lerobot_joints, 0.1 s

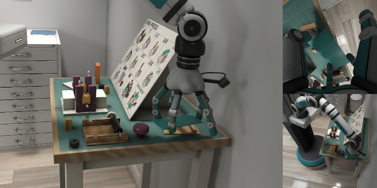R joints 9 52 75 0 53 141, 702 -102 64, 0 0 -100, -87 -49 0, 104, tips 0 -61 147, 98 -32 140, 35 47 147, -36 48 147, -100 -32 140. Torso joints 654. Base. Camera 593 -854 411, -1 94 -35, 100 3 7
{"j1.pos": 9.2, "j2.pos": 51.6, "j3.pos": 75.4, "j4.pos": 0.3, "j5.pos": 52.8, "j6.pos": 141.3, "grip.pos": 66, "thumb_x.pos": 0.0, "thumb_y.pos": -61.2, "thumb_z.pos": 146.9, "index_x.pos": 97.8, "index_y.pos": -31.6, "index_z.pos": 140.2, "middle_x.pos": 35.2, "middle_y.pos": 47.3, "middle_z.pos": 146.7, "ring_x.pos": -35.6, "ring_y.pos": 47.6, "ring_z.pos": 146.9, "little_x.pos": -99.7, "little_y.pos": -32.2, "little_z.pos": 140.1, "t1.pos": 653.6, "forward.pos": 0.0, "left.pos": 0.0, "turn_left.pos": 0.0}

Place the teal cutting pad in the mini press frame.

{"j1.pos": 11.2, "j2.pos": 49.0, "j3.pos": 78.1, "j4.pos": 0.3, "j5.pos": 52.8, "j6.pos": 126.3, "grip.pos": 56, "thumb_x.pos": 0.0, "thumb_y.pos": -57.7, "thumb_z.pos": 146.9, "index_x.pos": 97.5, "index_y.pos": -31.4, "index_z.pos": 140.3, "middle_x.pos": 31.9, "middle_y.pos": 44.4, "middle_z.pos": 146.6, "ring_x.pos": -31.8, "ring_y.pos": 45.3, "ring_z.pos": 146.9, "little_x.pos": -104.1, "little_y.pos": -33.6, "little_z.pos": 136.3, "t1.pos": 653.6, "forward.pos": 0.0, "left.pos": 0.0, "turn_left.pos": 0.0}
